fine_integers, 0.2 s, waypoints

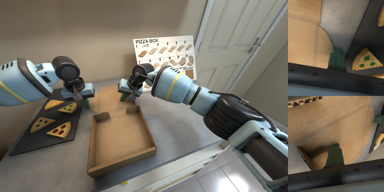R 622 141 17, 14 56 -82, -31 81 50, 0. L 561 305 13, 10 5 -99, -35 94 1, 0. Base. Head 3 39. Camera 222 5 364, 78 4 -63, 5 -100 0
62168,14129,1697,-3870,27709,8304,0,56123,30529,1319,-5420,29858,489,0,0,0,0,482,6805

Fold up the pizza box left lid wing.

62167,14136,511,-3889,27866,8183,0,56499,29863,2247,-5366,29832,248,18,7,-3,-2,472,6788
